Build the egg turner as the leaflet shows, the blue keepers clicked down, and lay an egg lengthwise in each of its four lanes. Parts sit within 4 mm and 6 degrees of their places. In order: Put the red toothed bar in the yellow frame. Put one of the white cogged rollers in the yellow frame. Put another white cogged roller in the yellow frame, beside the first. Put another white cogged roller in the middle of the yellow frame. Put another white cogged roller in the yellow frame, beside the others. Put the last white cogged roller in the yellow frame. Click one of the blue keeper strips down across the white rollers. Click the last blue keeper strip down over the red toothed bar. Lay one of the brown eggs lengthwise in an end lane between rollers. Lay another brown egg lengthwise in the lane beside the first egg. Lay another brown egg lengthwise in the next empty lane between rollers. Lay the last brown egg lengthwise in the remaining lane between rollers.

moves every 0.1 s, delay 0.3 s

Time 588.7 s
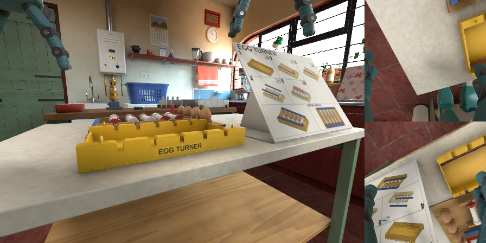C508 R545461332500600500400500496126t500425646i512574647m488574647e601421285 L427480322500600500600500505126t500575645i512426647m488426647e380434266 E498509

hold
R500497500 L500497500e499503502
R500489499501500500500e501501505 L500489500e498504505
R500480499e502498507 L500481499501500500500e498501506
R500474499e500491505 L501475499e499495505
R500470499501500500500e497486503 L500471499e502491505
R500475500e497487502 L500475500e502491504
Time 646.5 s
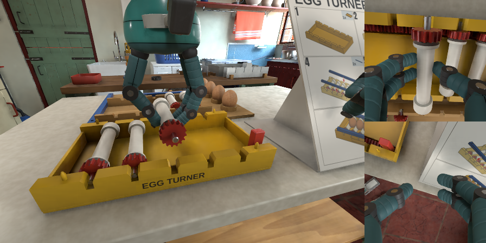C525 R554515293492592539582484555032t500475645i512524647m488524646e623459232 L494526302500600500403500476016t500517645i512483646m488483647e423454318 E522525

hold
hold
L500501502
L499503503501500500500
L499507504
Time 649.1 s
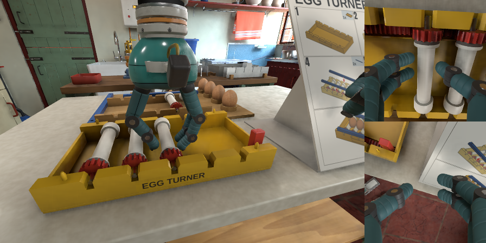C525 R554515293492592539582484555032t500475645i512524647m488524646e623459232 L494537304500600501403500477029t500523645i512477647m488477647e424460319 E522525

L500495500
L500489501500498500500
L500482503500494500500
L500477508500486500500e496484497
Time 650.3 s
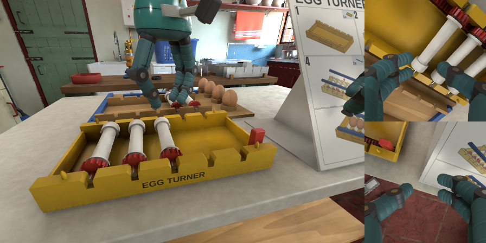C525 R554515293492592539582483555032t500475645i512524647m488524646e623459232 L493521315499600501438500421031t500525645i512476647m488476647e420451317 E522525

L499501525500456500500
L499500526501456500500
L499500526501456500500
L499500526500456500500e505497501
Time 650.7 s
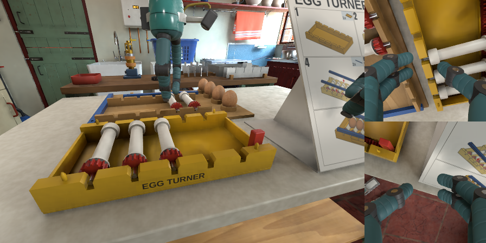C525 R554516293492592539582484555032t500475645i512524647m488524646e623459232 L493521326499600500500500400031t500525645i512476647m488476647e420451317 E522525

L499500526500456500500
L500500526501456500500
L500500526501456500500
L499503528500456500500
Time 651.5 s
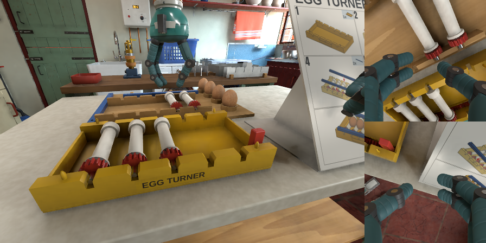C525 R554515293492592539582483555032t500475645i512524647m488524646e623459232 L492521349500600499597500475031t500525645i512476647m488476647e425452319 E522525

L500505514501490500500
L500503507500496500500
hold
L500501500
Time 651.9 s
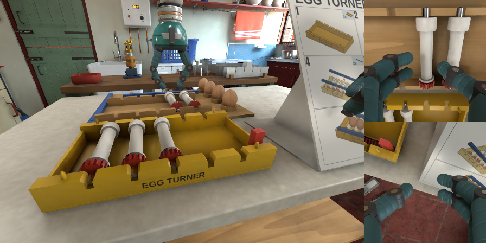C525 R554515293492592539582483555032t500475645i512524647m488524646e623459232 L491525362500600499598501520031t500525645i512476647m488476647e431455320 E522525

hold
hold
L500503500501500500500
L500507500
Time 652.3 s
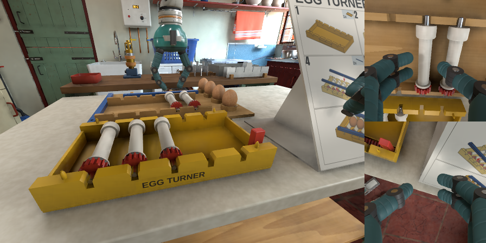C525 R554515293492592539582483555032t500475645i512524647m488524646e623459232 L491526363500600499597501524031t500525645i512476647m488476647e432455321 E522525

L499513500501501499500
L499517500
L499518500
L500516500
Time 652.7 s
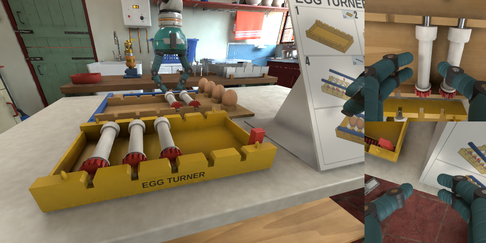C525 R554515293492592539582484555032t500475645i512524647m488524646e623459232 L491528363500600500597500524031t500525645i512476647m488476647e432456321 E522525

L500511500
L500507500
hold
hold
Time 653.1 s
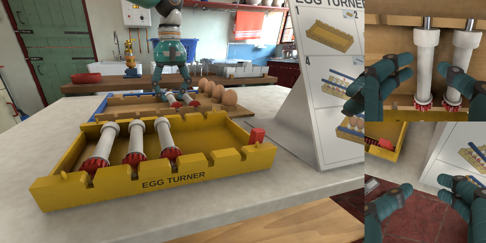C525 R554515293492592539582484555032t500475645i512524647m488524646e623459232 L491535363500600501597499523031t500525645i512476647m488476647e432459321 E522525

hold
L500500500t500495500i500505500m500506500
hold
Lt500495500i500505500m500506500
Lt500495500i500505500m500506500
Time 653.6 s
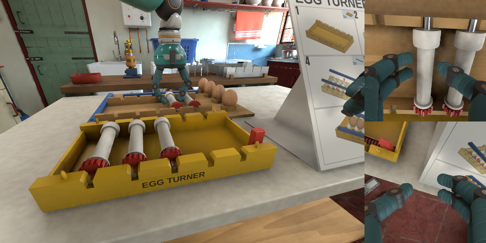C525 R554515293492592539582483555032t500475645i512524647m488524646e623459232 L491536363500600501597499523031t500525645i512476647m488476647e432460321 E522525

Lt500495500i500505500m500506500
Lt500500501i500502500m500501499
Lt500495498i500504499m500505498
Lt500488495i500508497m500510496
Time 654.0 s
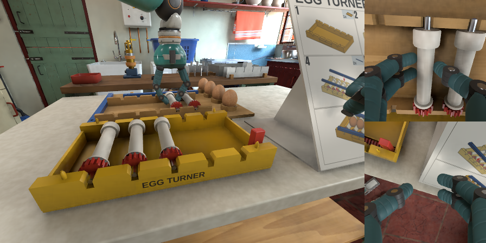C525 R554515293492592539582484555032t500475645i512524647m488524646e623459232 L491536363500600501597499523019t500519646i512482647m488482647e432460321 E522525

Lt500483492i500512495m500513495
Lt500485493m500513495
L500498500t500485494i500513495m500514495
L500494500
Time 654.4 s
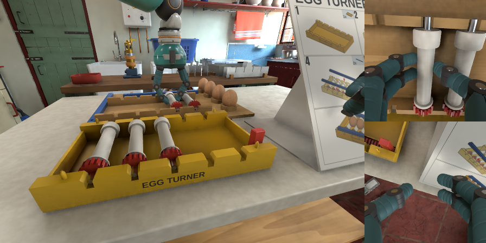C525 R554515293492592539582484555032t500475645i512524647m488524646e623459232 L491536363500600501597499523017t500517645i512483647m488483647e432460321 E522525

L500487500
L500479500
L501473494
L504471485
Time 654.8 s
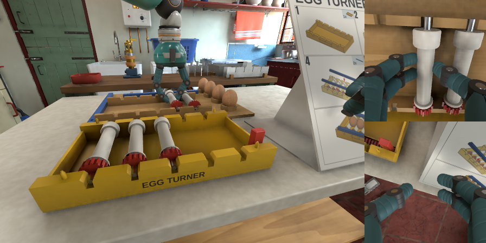C525 R554515293492592539582484555032t500475645i512524647m488524646e623459232 L491534363500600501597499523016t500517645i512483646m488484647e432460321 E522525

L507476473
L510484459e491483495
L513493449
L514498443
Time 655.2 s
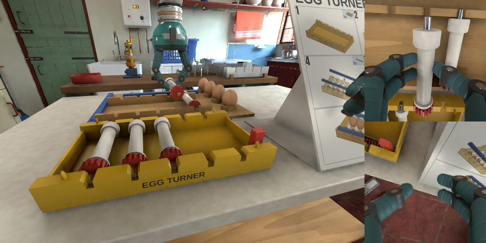C525 R554515293492592539582484555032t500475645i512524647m488524646e623459232 L492523359501600501597499523016t500517645i512483646m488484647e430455320 E522525

L514503443
L514506447
L512509454499500501500
L509511464
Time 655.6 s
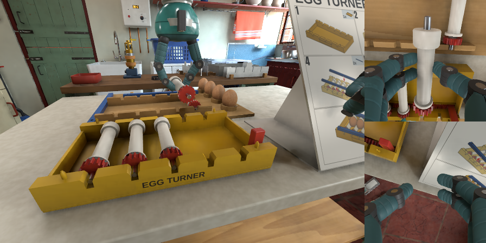C525 R554515293492592539582484555032t500475645i512524647m488524646e623459232 L498521337501600501597499523016t500517645i512483646m488484647e427449318 E522525

L507510475
L504506485
L501503493
L500501498
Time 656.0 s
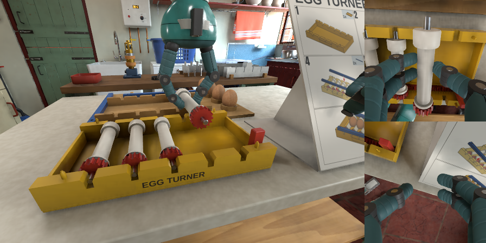C525 R554515293492592539582484555032t500475645i512524647m488524646e623459232 L503525319500600501597500523016t500517645i512483646m488484647e430449319 E522525

hold
hold
L500501499e502496499
L500503498499499500500e501499500
L501507497e501503501
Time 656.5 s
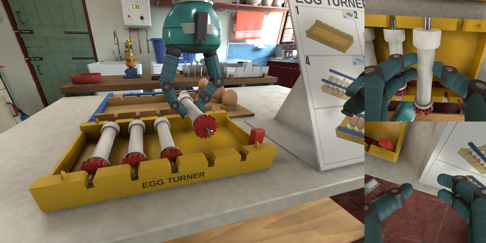C525 R554515293492592539582483555032t500475645i512524647m488524646e623459232 L503526316500600500597500523016t500517645i512483646m488484647e432449319 E522525

L501513497499500500500e502507502
L501515498
L500517499
L500515499
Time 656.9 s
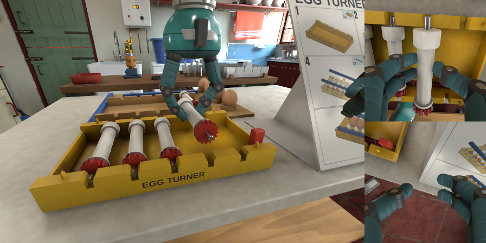C525 R554515293492592539582484555032t500475645i512524647m488524646e623459232 L504528315500600499597500524016t500517645i512483646m488484647e432450319 E522525

L500512500
L500508500
L500505500
hold
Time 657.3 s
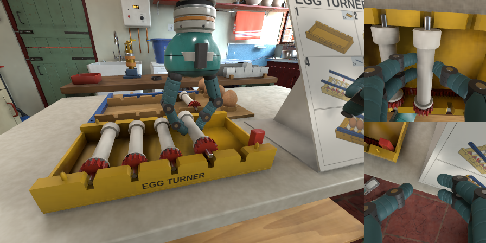C525 R554515293492592539582484555032t500475645i512524647m488524646e623459232 L504535314500600499597500524016t500517645i512483646m488484647e433453320 E522525

hold
hold
Lt500492497i500506498m500507498
Lt500499500i500501500m500501500
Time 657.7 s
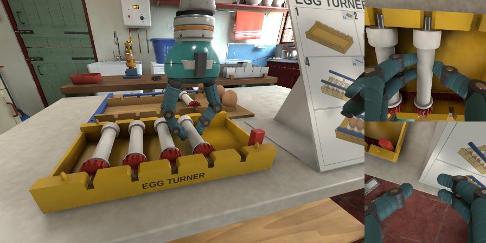C525 R554515293492592539582483555032t500475645i512524647m488524646e623459232 L504537314500600499597500524017t500517645i512483646m488483647e434455320 E522525

Lt500502500i500499500m500499500
Lt500503500i500497500m500497500
Lt500503500i500496500m500496500
Lt500505500i500494500m500494500
Li500496500
hold
Li500499500
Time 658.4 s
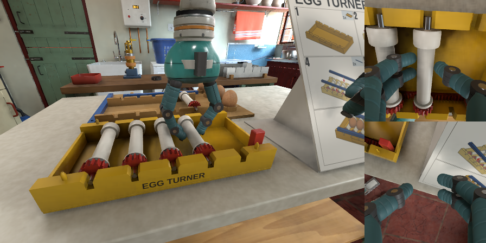C525 R554515293492592539582484555032t500475645i512524647m488524646e623459232 L504537314500600499597500524024t500521645i512480647m488480647e434455320 E522525

Lt500501500
L500499500
L500495500
L500488502
L500481506
L500475515
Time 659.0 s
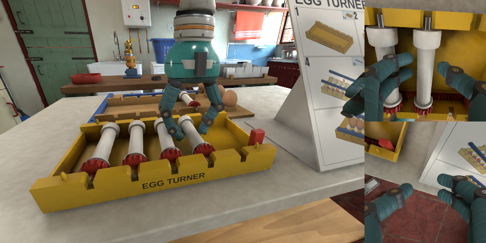C525 R554515293492592539582484555032t500475645i512524647m488524646e623459232 L504537314500600499597500524031t500525645i512476647m488476647e434455320 E522525

L500471525
L500475537
L501482548e502494499
L501490554
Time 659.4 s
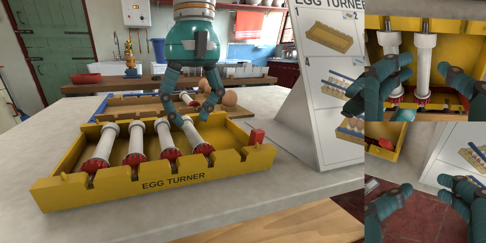C525 R554515293492592539582483555032t500475645i512524647m488524646e623459232 L504529317500600499597500524032t500525645i512476647m488476647e432451320 E522525

L501497557
L500503556501500499500
L500507552
L500509544
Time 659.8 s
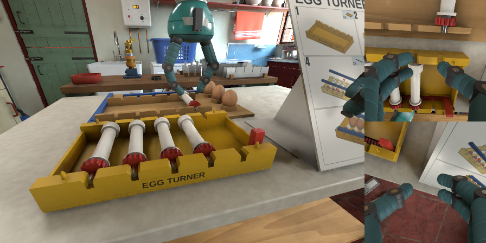C525 R554515293492592539582484555032t500475645i512524647m488524646e623459232 L504521337500600499597500524032t500525645i512476647m488476647e433449319 E522525

L501510535
L501509524
L500506514
L500503507
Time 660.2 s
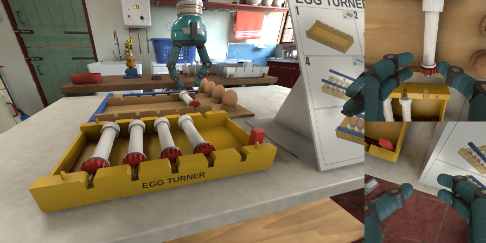C525 R554515293492592539582483555032t500475645i512524647m488524646e623459232 L504523359501600499597500524032t500525645i512476647m488476647e441455321 E522525

hold
hold
hold
L499503500501500500500
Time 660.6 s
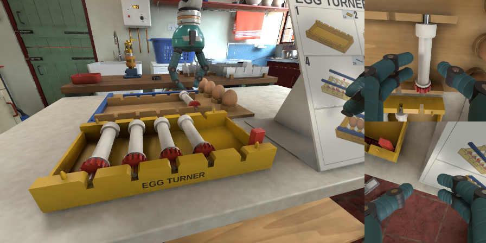C525 R554515293492592539582483555032t500475645i512524647m488524646e623459232 L504526366500600499597500524032t500525645i512476647m488476647e445458321 E522525

L499507500501500501500
L499513500501500501500
L499517500501500501500
L499518500
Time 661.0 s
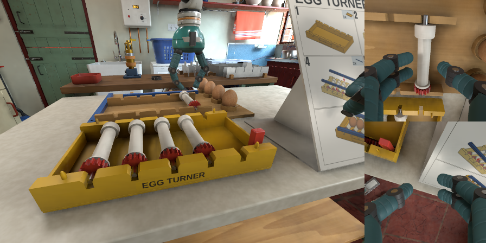C525 R554515293492592539582483555032t500475645i512524647m488524646e623459232 L504527366500600500597499524032t500525645i512476647m488476647e445458322 E522525

L500516500501500500500
L500511501
L500506500
L500503500
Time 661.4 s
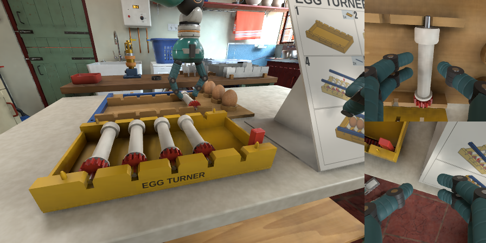C525 R554515293492592539582484555032t500475645i512524647m488524646e623459232 L503534366499600501597501524032t500525645i512476647m488476647e445461322 E522525

hold
hold
hold
Lt500495500i500505500m500506499
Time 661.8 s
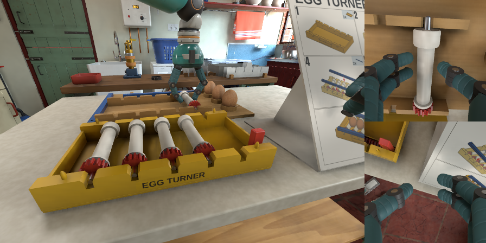C525 R554515293492592539582483555032t500475645i512524647m488524646e623459232 L503536367499600502597500524032t500525645i512476647m488476647e445463322 E522525

hold
Lt500495500i500505500m500506500
Lt500495500i500505500m500505500
Lt500495500i500505500m500505500
Lt500495500i500502500m500501500
Lt500495498i500504498m500505498
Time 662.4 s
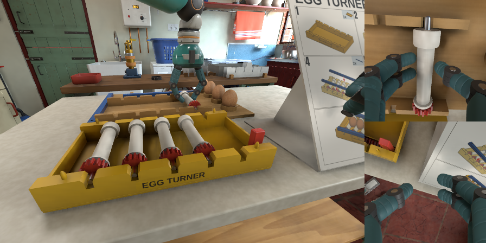C525 R554515293492592539582484555032t500475645i512524647m488524646e623459232 L503536367499600502597500524022t500520645i512481647m488481647e445463322 E522525

Lt500489495i500509496m500509496
Lt500485493i500513495m500514495
Lm500513495
L500498500t500485494i500513496
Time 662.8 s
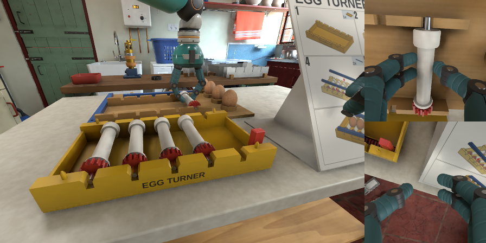C525 R554515293492592539582483555032t500475645i512524647m488524646e623459232 L503536367499600502597500524018t500518646i512482647m488482647e445463322 E522525

L500495500
L500487500
L500479499
L502473494
L504471486
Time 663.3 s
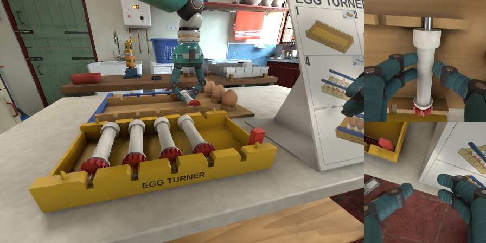C525 R554515293492592539582484555032t500475645i512524647m488524646e623459232 L503535367499600502597500524016t500517645i512484646m488483646e445462322 E522525

L507477473e492480497
L509485459499500500500
L512493448
L514498444
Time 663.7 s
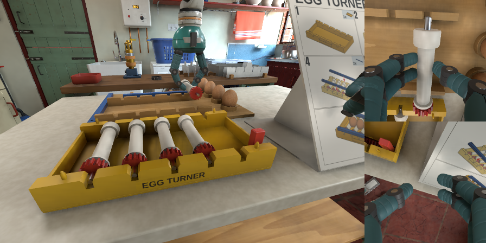C525 R554515293492592539582484555032t500475645i512524647m488524646e623459232 L504525364499600502597500524016t500517645i512484647m488483646e443457321 E522525

L514503444499500500500
L513507447
L511509454
L509510464499500500500e509499500
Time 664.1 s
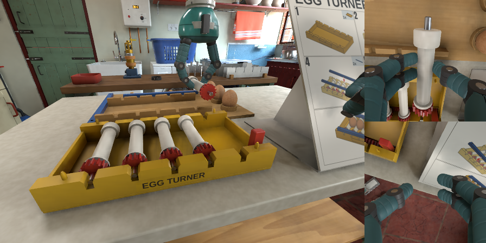C525 R554515293492592539582484555032t500475645i512524647m488524646e623459232 L509521343500600502597500524016t500517645i512484647m488483646e440450320 E522525

L506509475e508499500
L504506486
L502503494499500500500
L500501498
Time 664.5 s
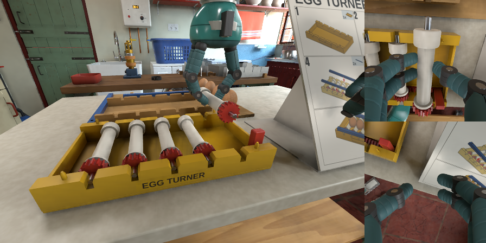C525 R554515293492592539582484555032t500475645i512524647m488524646e623459232 L514524323500600501597500524016t500517645i512484647m488484646e442450320 E522525

hold
hold
L500500500
L500501499
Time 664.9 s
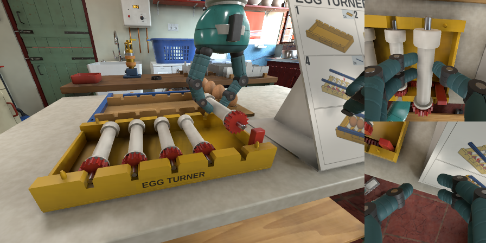C525 R554515293492592539582483555032t500475645i512524647m488524646e623459232 L515526319500600500597500524016t500517645i512484647m488484646e444450320 E522525

L501502498
L501505497
L501509497501500500500
L501513497
L501515498
L500515499
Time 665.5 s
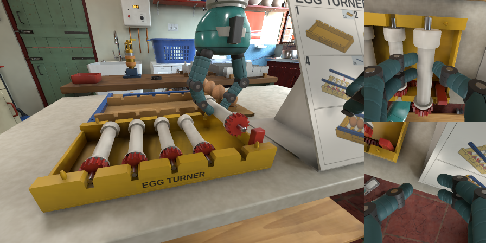C525 R554515293492592539582483555032t500475645i512524647m488524646e623459232 L516527318500600500597500524016t500517645i512484647m488484646e444450320 E522525

L500513500
L500510500
L500506500
L500503500
